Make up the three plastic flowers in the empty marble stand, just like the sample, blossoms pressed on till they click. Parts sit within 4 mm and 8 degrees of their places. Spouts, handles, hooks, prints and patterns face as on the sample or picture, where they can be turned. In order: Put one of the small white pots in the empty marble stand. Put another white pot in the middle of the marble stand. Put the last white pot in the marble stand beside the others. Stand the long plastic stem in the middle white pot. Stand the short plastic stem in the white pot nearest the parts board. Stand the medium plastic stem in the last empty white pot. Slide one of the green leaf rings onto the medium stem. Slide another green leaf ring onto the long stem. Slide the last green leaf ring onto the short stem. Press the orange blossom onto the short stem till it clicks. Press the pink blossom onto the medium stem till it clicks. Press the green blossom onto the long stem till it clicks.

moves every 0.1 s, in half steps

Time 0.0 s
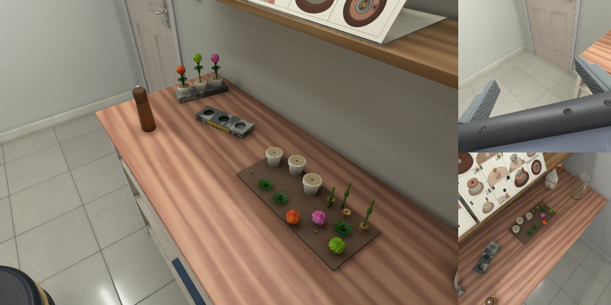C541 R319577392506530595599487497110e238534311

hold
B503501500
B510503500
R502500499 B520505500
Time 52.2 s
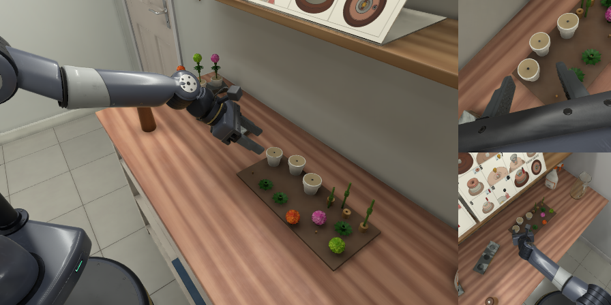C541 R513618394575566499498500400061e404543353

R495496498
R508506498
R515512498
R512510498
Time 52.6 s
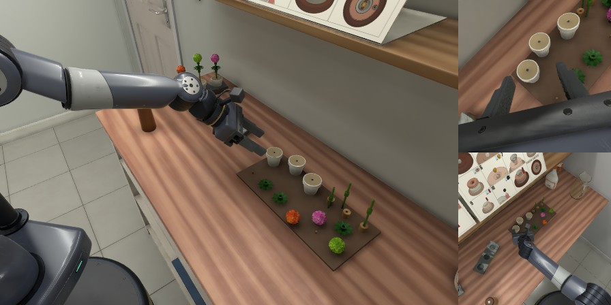C541 R515620394575566499498500400061e405544353

hold
hold
hold
R488490500
R481482499
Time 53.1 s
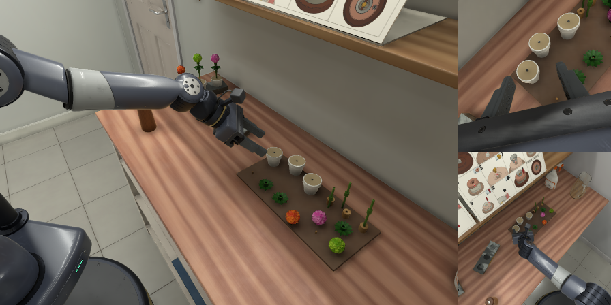C541 R514619394575566499498500400061e405544353

R484486500
R496496500
R509506500
R515512498
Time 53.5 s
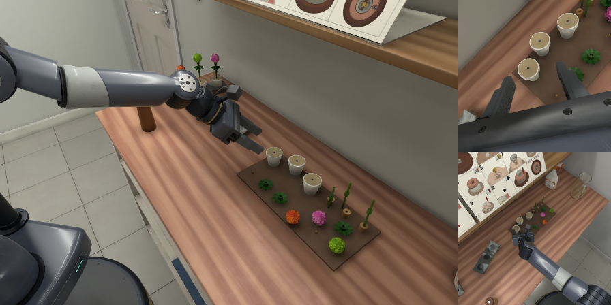C541 R513618394575566499498500400061e404543353

R511510499
R503502498
hold
hold
R490490499
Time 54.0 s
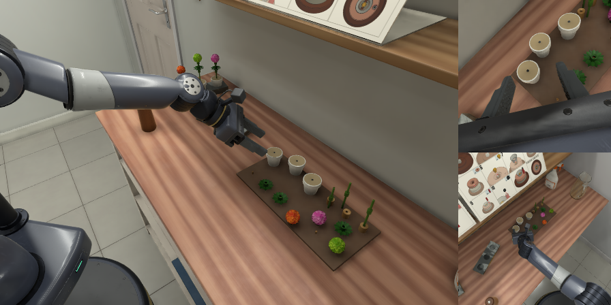C541 R515620394575566499498500400061e406544354

R481484499
R484486500
R495496498500502500500
R508506498
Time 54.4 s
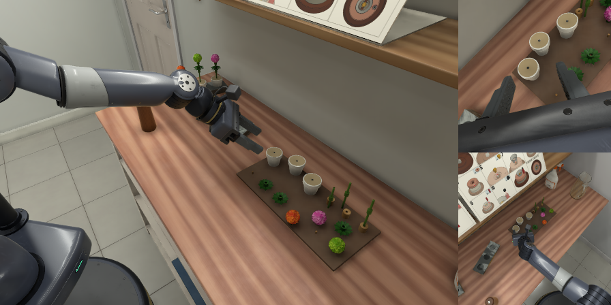C541 R513618394575566498498500400061e404543353

R515512498
R512510498
hold
hold
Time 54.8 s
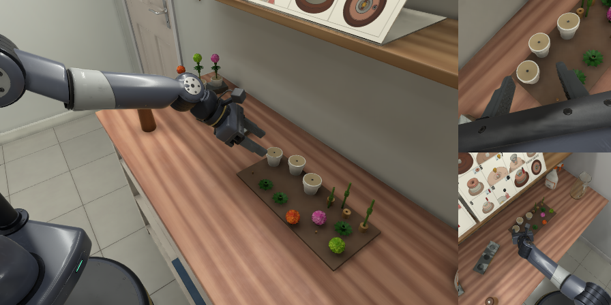C541 R515620394575566498498500400061e406544354

hold
R486490496
R476484495
R476484495
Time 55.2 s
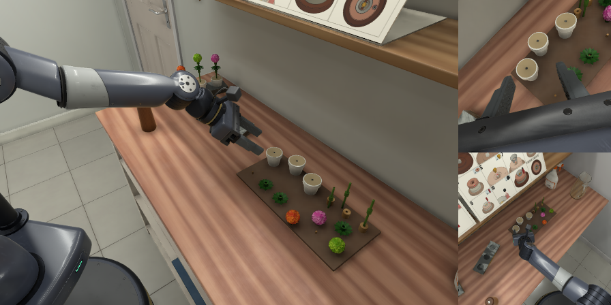C541 R513618393575566498498500400061e404543353

R485494494
R501506493
R513514495
R512510498
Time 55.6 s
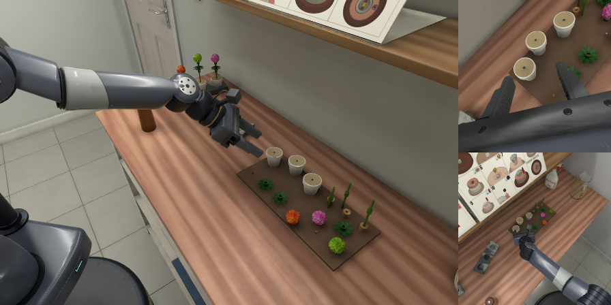C541 R513619392575566498498500400061e404543353

hold
hold
hold
R491490500
R486482503
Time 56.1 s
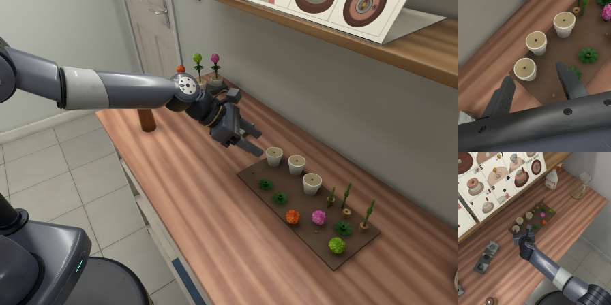C541 R512618393575566498498500400061e404543353

R492486507
R505498504
R514508501
R518512499
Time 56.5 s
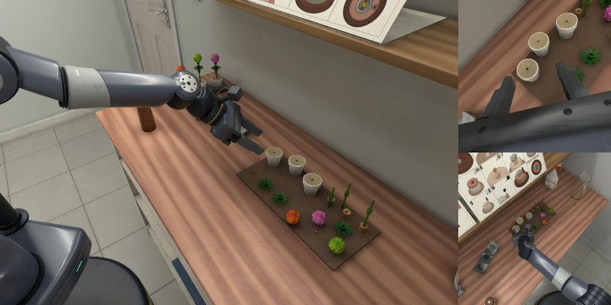C541 R513618394575566498498500400061e404543353

R512510500
R503502498
hold
hold
R488490500
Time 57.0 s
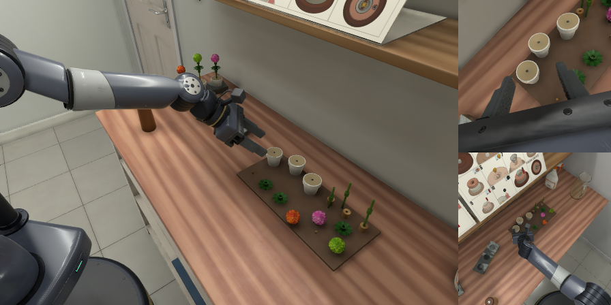C541 R515620394575566498498500400061e406544354

R481484499
R484486500
R496496500
R509506500
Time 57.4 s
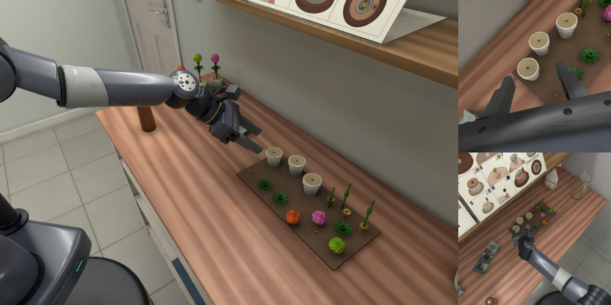C541 R512618394575566498498500400061e403543353

R517512497
R512510498
hold
hold
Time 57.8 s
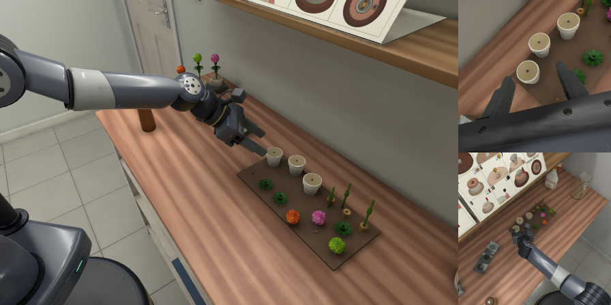C541 R515620394575566498498500400061e406544354

R487490498
R481484499
R486486499
R495496498500498500500
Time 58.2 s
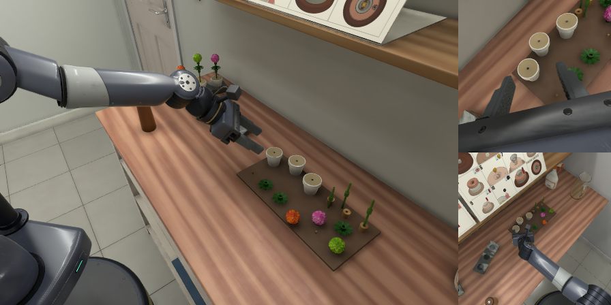C541 R513618394575566498498500400061e404543353

R506506499
R515512498
R512510498
hold
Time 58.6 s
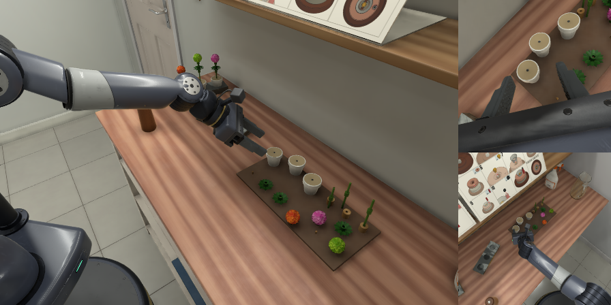C541 R515620394575566499498500400061e406544353

hold
hold
R490490499
R481484499
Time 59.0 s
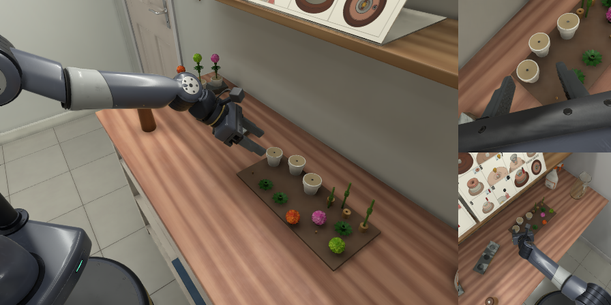C541 R514619394575566499498500400061e405543353

R484486500
R496496500
R509506500
R517512497502502499500
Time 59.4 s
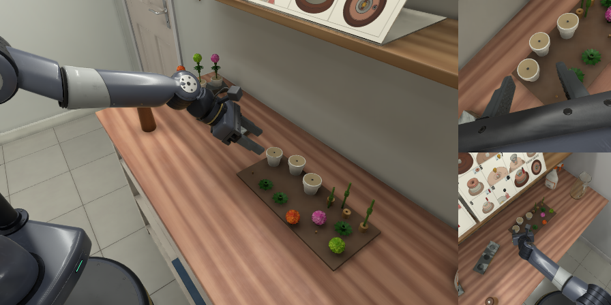C541 R513618394575566499498500400061e404543353

R512510498
R503502498500500500500
hold
hold
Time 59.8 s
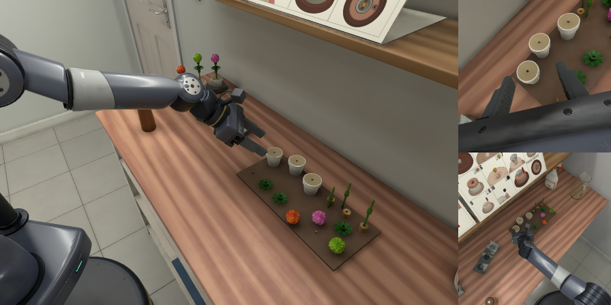C541 R515620394575566499498500400061e406544354

R488490500
R481484499
R484486500
R496496500
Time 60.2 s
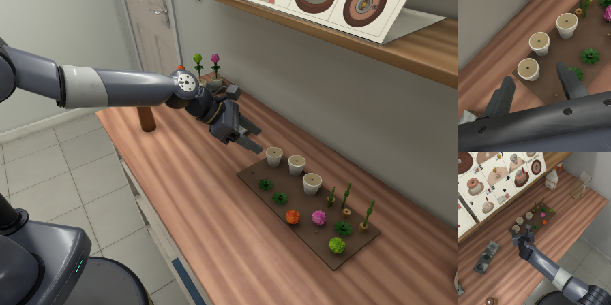C541 R512618394575566499498500400061e403543353

R509506500
R517512497
R511510499
hold
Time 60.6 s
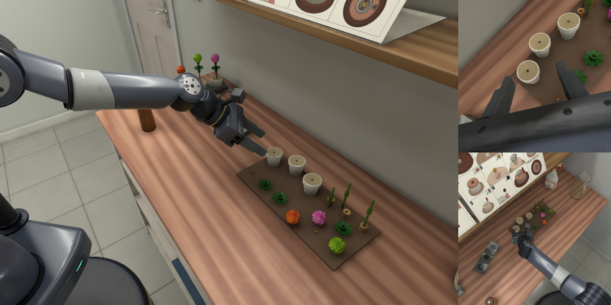C541 R515620394575566498498500400061e406544354

R499498498
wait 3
R488490500
R481484499
R485486497
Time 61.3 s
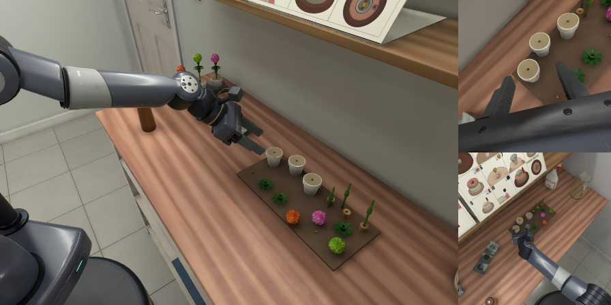C541 R513618394575566499498500400061e404543353

R495496498
R508506498
R515512498
R512510498
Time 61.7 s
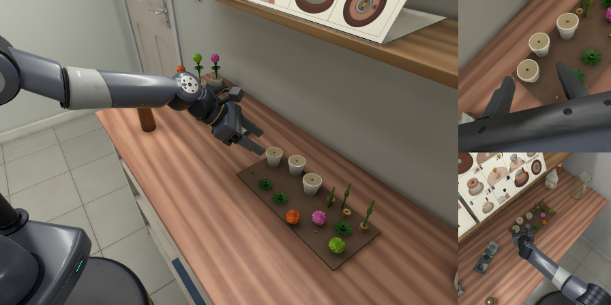C541 R514619394575566498498500400061e405544353

hold
hold
hold
R488490500
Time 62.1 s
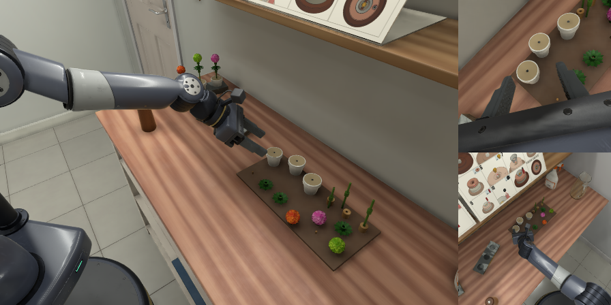C541 R515620394575566498498500400061e406544354

R481482499
R484484500
R496496500
R509506500
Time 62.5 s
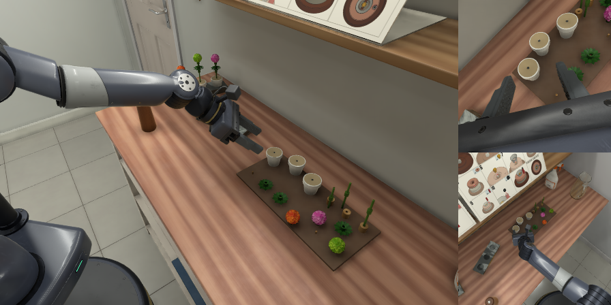C541 R512618394575566499498500400061e403543353

R515512498
R512510498
hold
hold
hold
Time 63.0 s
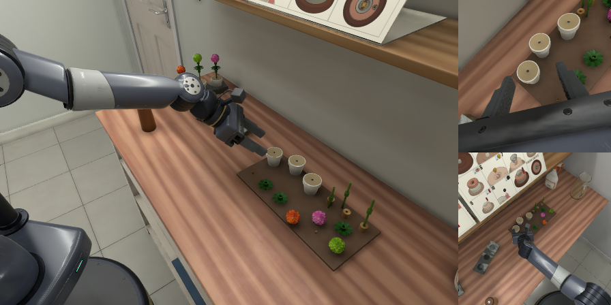C541 R515620394575566499498500400061e406544354

R488490500
R481484499
R484486500
R495498498
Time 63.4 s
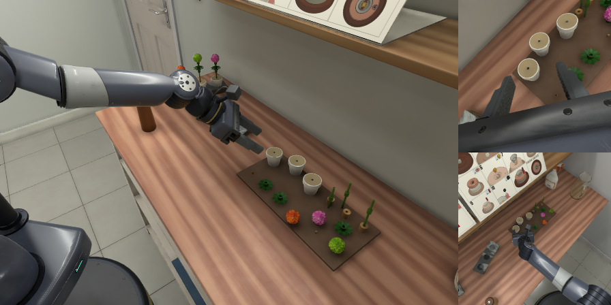C541 R513618394575566499498500400061e403542353

R508508498
R517512497
R512508498
R503502498
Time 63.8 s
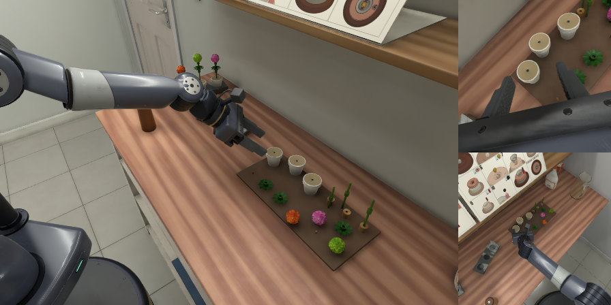C541 R515620394575566498498500400061e406544354

hold
hold
R488490500
R481484499
R484486500
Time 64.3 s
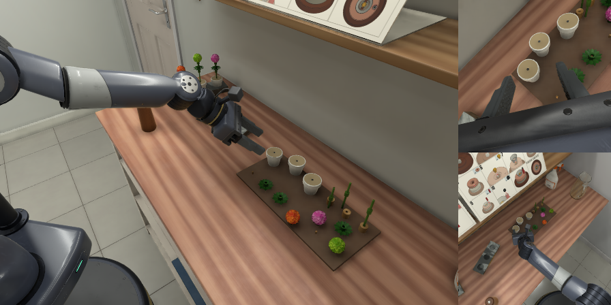C541 R513618394575566499498500400061e404543353

R496496500
R508506498
R517512497
R512510498
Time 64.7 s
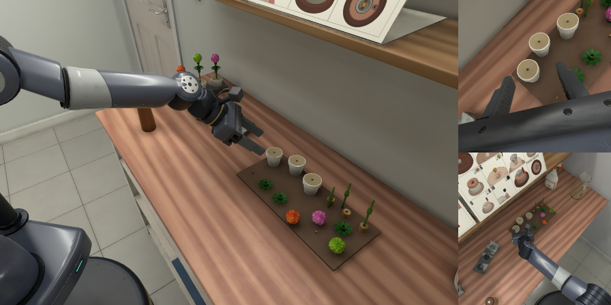C541 R514619394575566498498500400061e405544353

hold
hold
R488490500
R481484499
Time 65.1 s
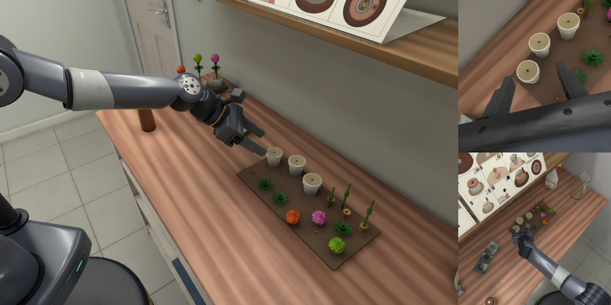C541 R515620394575566498498500400061e405544353

R486486499
hold
R506506499
R515512498
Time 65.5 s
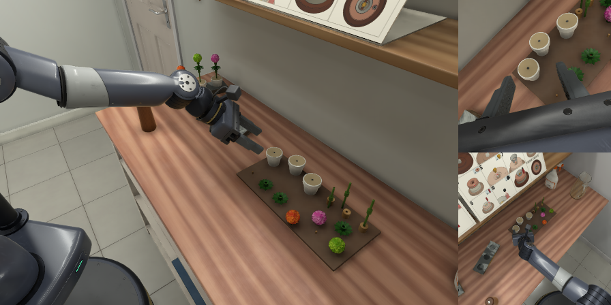C541 R513618394575566499498500400061e404543353

R512510498
hold
hold
R490490499
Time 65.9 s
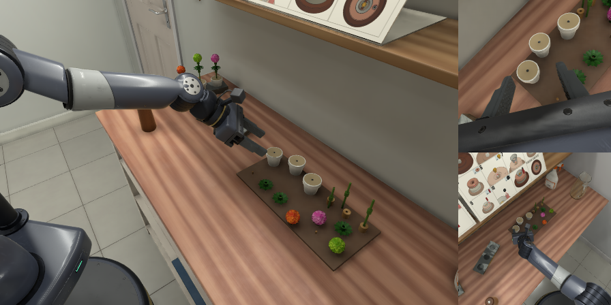C541 R515620394575566499498500400061e406544354

R481484499
R486486499
hold
R508506498
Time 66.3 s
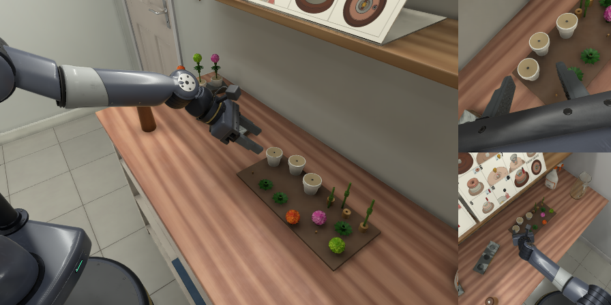C541 R513618394575566499498500400061e403543353

R515512498
R512510498
hold
R499498498
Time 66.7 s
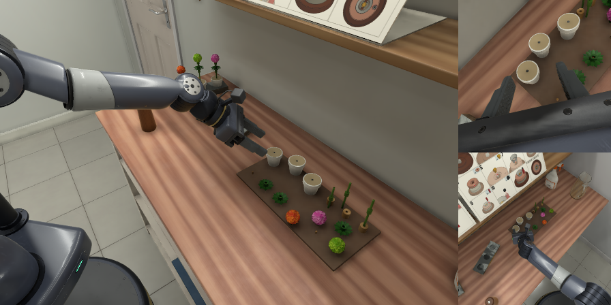C541 R515620394575566499498500400061e406544354

hold
R497496499
R488490500
R481484499
R486488499
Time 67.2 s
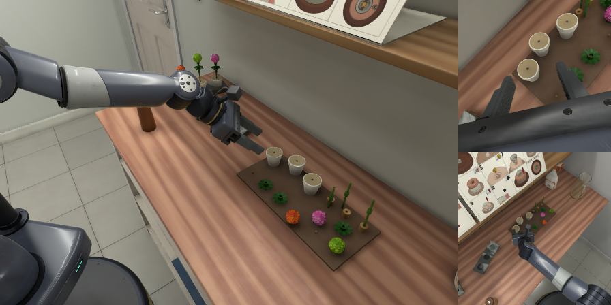C541 R513618394575566499498500400061e404543353

R496496500
R509506500
R515512498
R512510498
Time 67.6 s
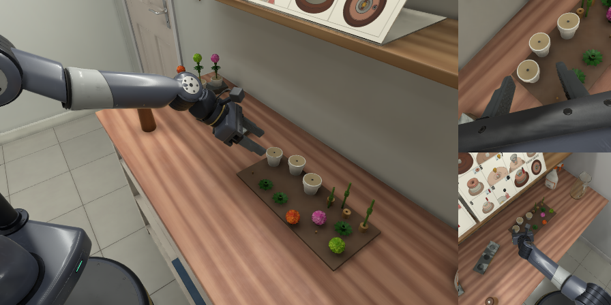C541 R515620394575566498498500400061e405544353

R503502498499500498500
hold
hold
R488490500
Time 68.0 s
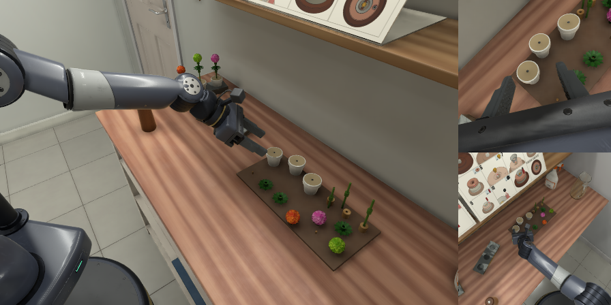C541 R515620394576565498498500400061e406544354

R481484499
R486486499
hold
R508506498501500502500
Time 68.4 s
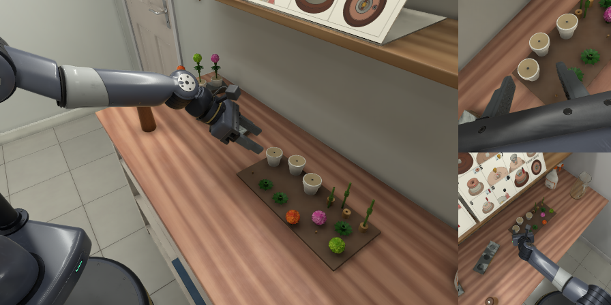C541 R513618394576565498498500400061e403543353

R515512498
R512510498
hold
hold
hold
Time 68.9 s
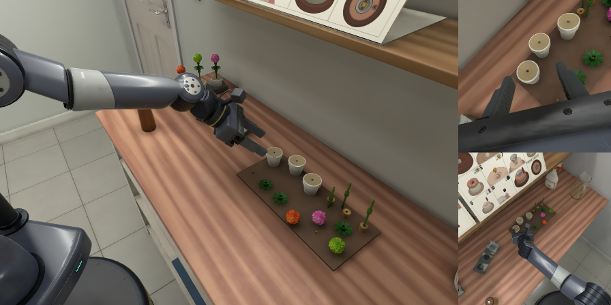C541 R515620394575566498498500400061e406544354

R488490500
R481484499
R484486500
R495496498
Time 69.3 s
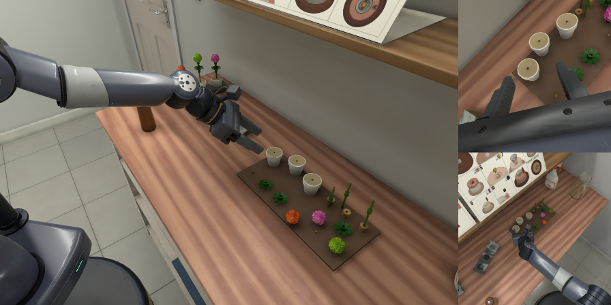C541 R512618394575566498498500400061e403543353

R508506498
R517512497
R512510498
hold
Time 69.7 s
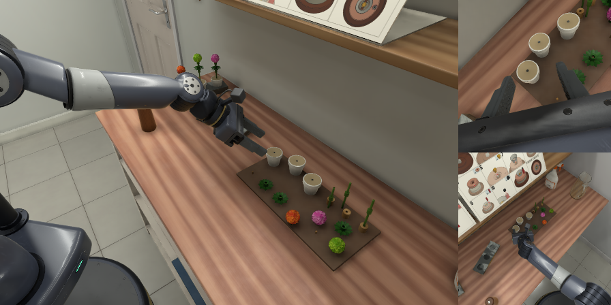C541 R515620394575566498498500400061e406544354

hold
R488490500
R481484499
R484486500
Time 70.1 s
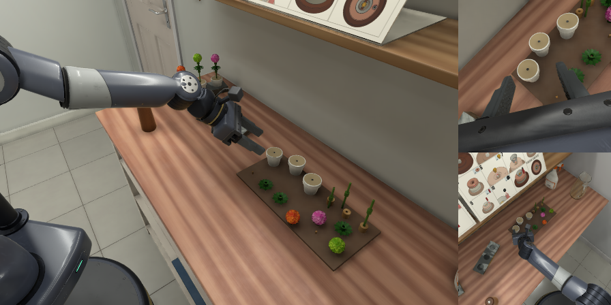C541 R514619394575566498498500400061e404543353

R496496500
R509506500
R515512498
R512510498
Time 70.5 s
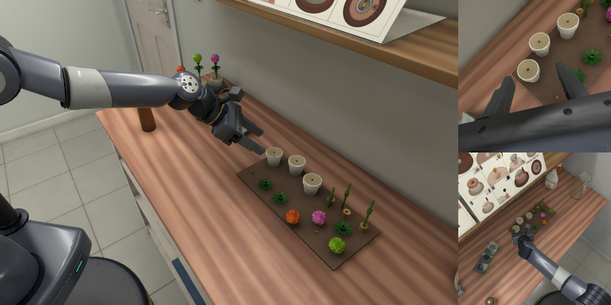C541 R514619394575566498498500400061e405544353

R503502498
hold
hold
R488490500
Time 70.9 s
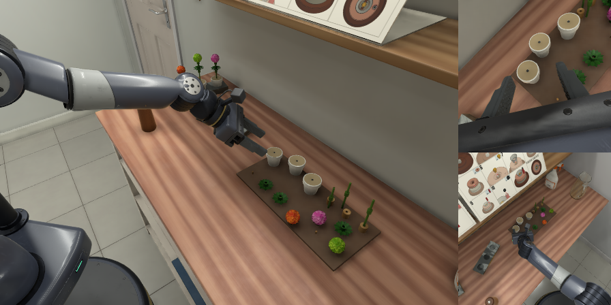C541 R515620394575566498498500400061e406544354

R481484499
R486486499
hold
R508506498
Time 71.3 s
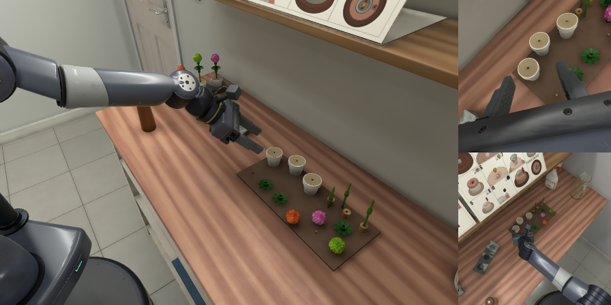C541 R513618394575566498498500400061e403543353

R515512498
R512510498
R503502498
hold
hold
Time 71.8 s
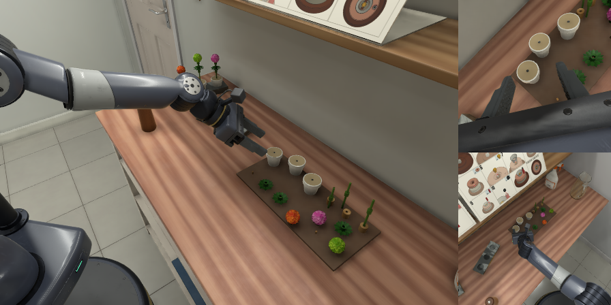C541 R515620394575566498498500400061e406544354

R490490499
R481484499
R484486500
R495496498
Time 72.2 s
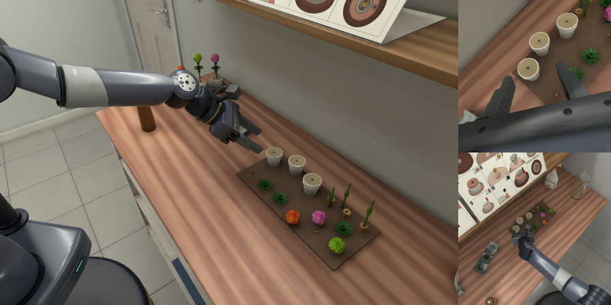C541 R512618394575566498498500400061e403543353

R508508498
R515514498
R512510498
hold
